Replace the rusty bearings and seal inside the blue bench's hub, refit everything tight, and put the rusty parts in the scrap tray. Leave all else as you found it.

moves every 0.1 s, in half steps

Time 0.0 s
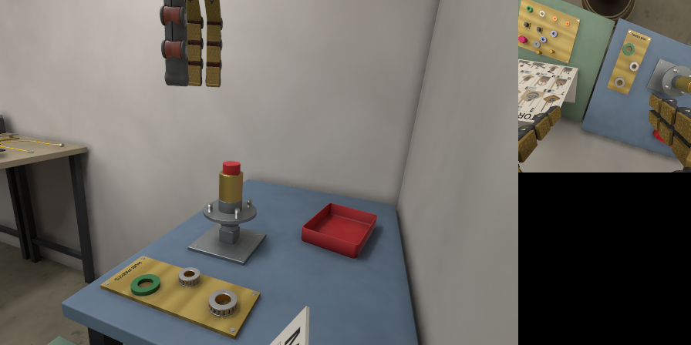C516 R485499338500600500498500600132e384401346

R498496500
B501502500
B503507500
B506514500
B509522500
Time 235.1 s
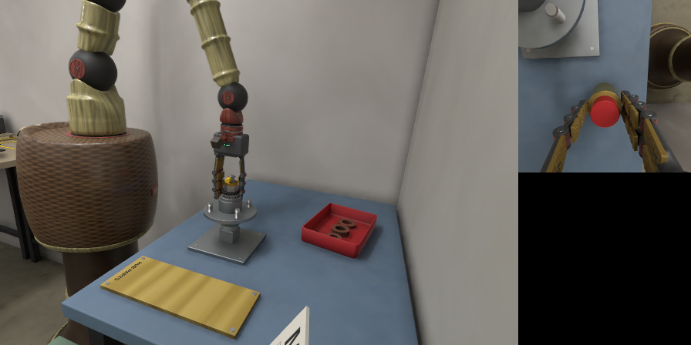C516 R486576454500600500406500535054e440414466

hold
hold
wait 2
R500472500
R500444500
R501414496
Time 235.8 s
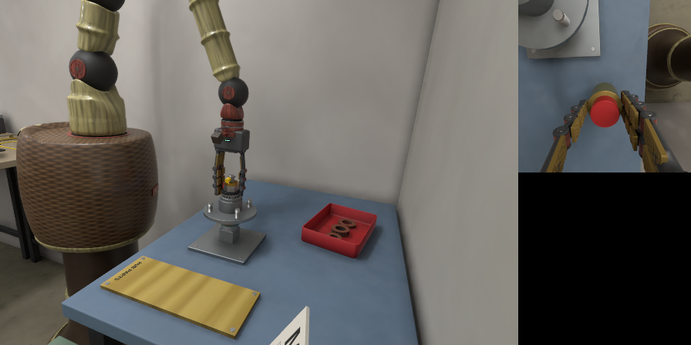C516 R487571454500600500406500535054e437410467

R497398491
R499390484
R502392474
R504398464
R506404452
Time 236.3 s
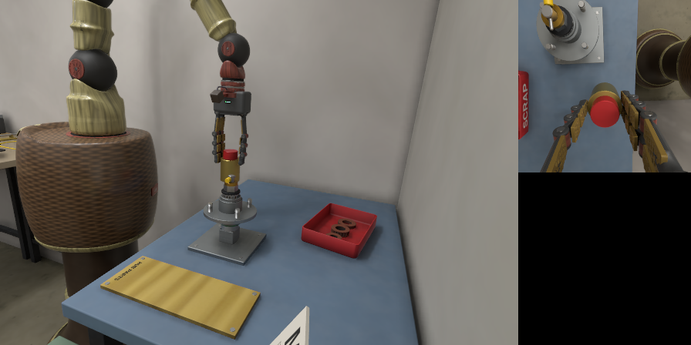C516 R487544449500600500406500535054e419397469

R506412440
R507422426
R509438414
R508456404
R509476400
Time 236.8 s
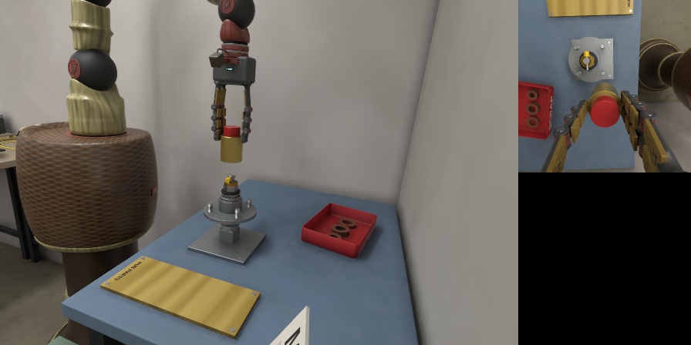C516 R489527431500600501406500535054e414394464

R508494404
R505510426
R502516452
R500510478
hold
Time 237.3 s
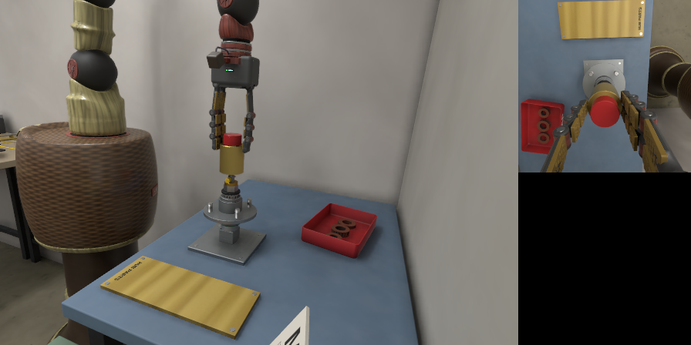C516 R491529411499600501406499535054e419398456

hold
hold
hold
hold
hold
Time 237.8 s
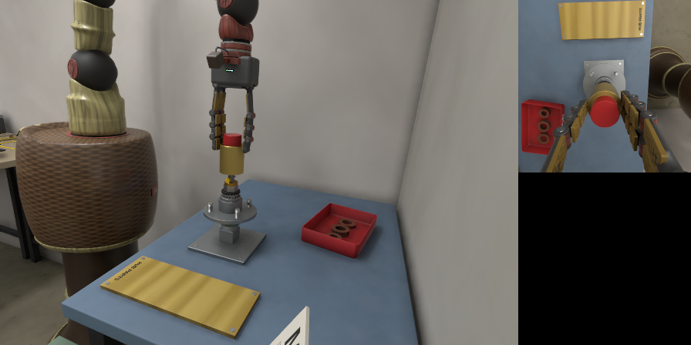C516 R491529411500600500406500535054e419398456

R497494504
hold
hold
hold
R498516502
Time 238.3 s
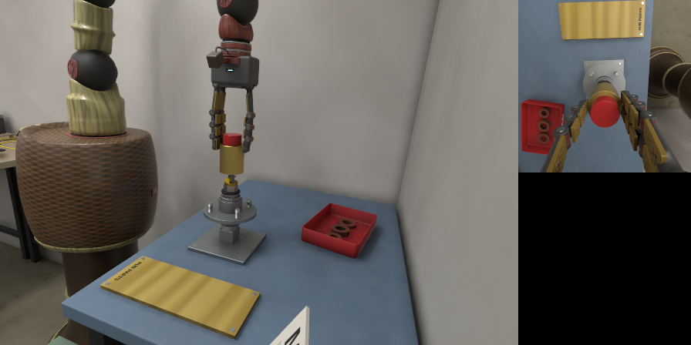C516 R491529412500600500406500535054e419398456

R498536502
R498548502
R497546504500500498500
R497536504
R497524504
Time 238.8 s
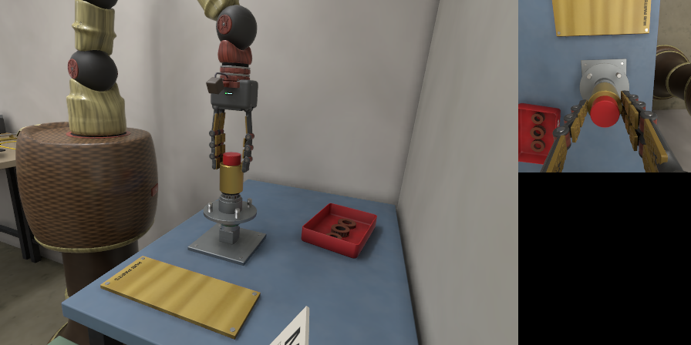C516 R491541412500600500406500535054e424402453

R495518503
R496520501
R498518502
R498518502
hold
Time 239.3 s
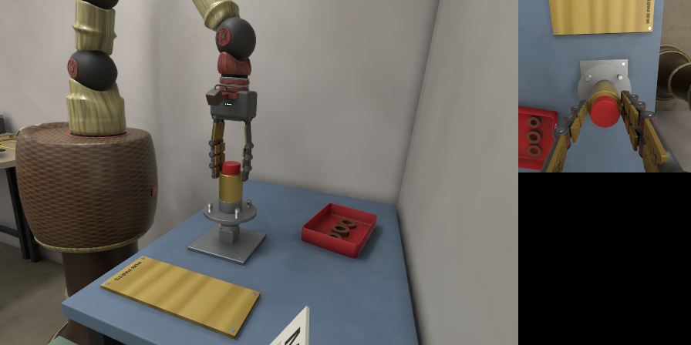C516 R491546411500600500406500535054e426404451

R497512504
hold
hold
R497506504
R497502504
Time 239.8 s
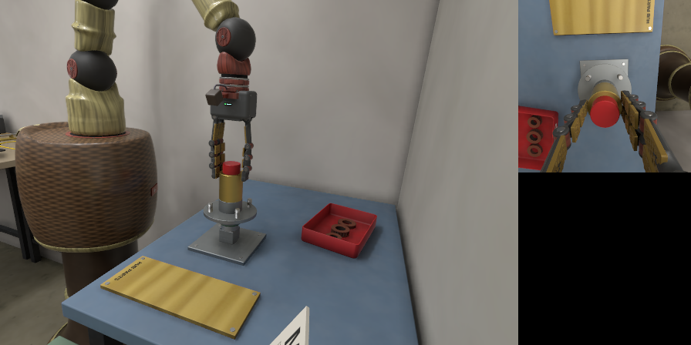C516 R491546411500600500406500535054e427404451

R497496504
R497492504
hold
hold
R497494504500500500513
hold
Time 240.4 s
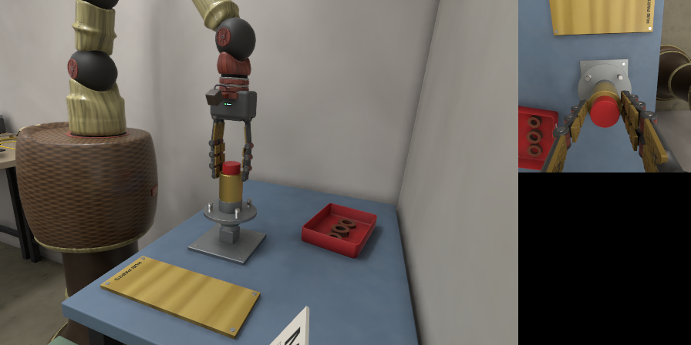C516 R491546411500600500406500535054e426404452

hold
hold
hold
R498496502
hold
